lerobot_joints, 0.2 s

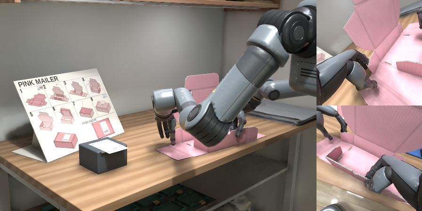R joints 37 40 -67 108 35 -59 71, 486 12 847, -29 26 -92, 95 22 -23, 0, tips 17 32 122, 23 45 123, 6 47 123, -13 47 120. L joints 3 40 -17 104 48 -48 3, 559 251 843, 5 -22 -97, -94 33 -12, 48, tips 17 -15 124, 26 -79 125, 6 -79 124, -15 -79 121. Torso joints 716. Base. Camera -636 923 1292, 87 -44 -23, -45 -89 1
{"right_j1.pos": 37.2, "right_j2.pos": 40.4, "right_j3.pos": -67.5, "right_j4.pos": 108.4, "right_j5.pos": 34.9, "right_j6.pos": -58.6, "right_j7.pos": 70.9, "right_grip.pos": 0, "right_thumb_x.pos": 17.2, "right_thumb_y.pos": 31.9, "right_thumb_z.pos": 122.3, "right_index_x.pos": 23.3, "right_index_y.pos": 45.4, "right_index_z.pos": 123.2, "right_middle_x.pos": 5.6, "right_middle_y.pos": 47.0, "right_middle_z.pos": 123.2, "right_ring_x.pos": -12.6, "right_ring_y.pos": 47.4, "right_ring_z.pos": 120.0, "left_j1.pos": 2.9, "left_j2.pos": 39.9, "left_j3.pos": -16.9, "left_j4.pos": 103.6, "left_j5.pos": 48.1, "left_j6.pos": -48.3, "left_j7.pos": 2.7, "left_grip.pos": 50, "left_thumb_x.pos": 16.7, "left_thumb_y.pos": -14.7, "left_thumb_z.pos": 123.8, "left_index_x.pos": 26.4, "left_index_y.pos": -78.8, "left_index_z.pos": 124.8, "left_middle_x.pos": 5.6, "left_middle_y.pos": -79.1, "left_middle_z.pos": 124.4, "left_ring_x.pos": -15.5, "left_ring_y.pos": -79.4, "left_ring_z.pos": 120.8, "t1.pos": 715.7, "forward.pos": 0.0, "left.pos": 0.0, "turn_left.pos": 0.0}

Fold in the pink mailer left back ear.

{"right_j1.pos": 36.8, "right_j2.pos": 39.9, "right_j3.pos": -68.3, "right_j4.pos": 107.2, "right_j5.pos": 34.8, "right_j6.pos": -58.3, "right_j7.pos": 70.6, "right_grip.pos": 0, "right_thumb_x.pos": 20.5, "right_thumb_y.pos": 60.0, "right_thumb_z.pos": 110.6, "right_index_x.pos": 22.1, "right_index_y.pos": 30.0, "right_index_z.pos": 115.2, "right_middle_x.pos": 5.6, "right_middle_y.pos": 40.4, "right_middle_z.pos": 119.2, "right_ring_x.pos": -12.7, "right_ring_y.pos": 46.5, "right_ring_z.pos": 119.4, "left_j1.pos": -0.1, "left_j2.pos": 41.5, "left_j3.pos": -18.7, "left_j4.pos": 108.8, "left_j5.pos": 45.1, "left_j6.pos": -46.9, "left_j7.pos": -1.0, "left_grip.pos": 50, "left_thumb_x.pos": 17.5, "left_thumb_y.pos": -14.9, "left_thumb_z.pos": 123.8, "left_index_x.pos": 26.2, "left_index_y.pos": -78.6, "left_index_z.pos": 124.8, "left_middle_x.pos": 5.6, "left_middle_y.pos": -79.2, "left_middle_z.pos": 124.4, "left_ring_x.pos": -15.8, "left_ring_y.pos": -78.7, "left_ring_z.pos": 120.8, "t1.pos": 715.0, "forward.pos": 0.0, "left.pos": 0.0, "turn_left.pos": 0.0}
